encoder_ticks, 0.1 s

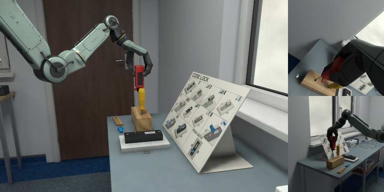R joints -20 27 100 -25 -95 30, 692 140 257, 3 -4 -100, 94 -35 4, 36, tips 19 29 148, 27 83 150, 4 84 151, -16 76 146. Torso joints 720. Base. Camera 193 -800 398, 47 85 -24, 87 -49 -1
1823,2352,3187,1759,968,2392,36,19,29,148,27,83,150,4,84,151,-16,76,146,720,0,0,2048

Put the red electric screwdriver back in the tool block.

1817,2350,3181,1750,969,2403,20,20,65,135,26,58,142,5,70,145,-16,76,146,720,0,0,2048
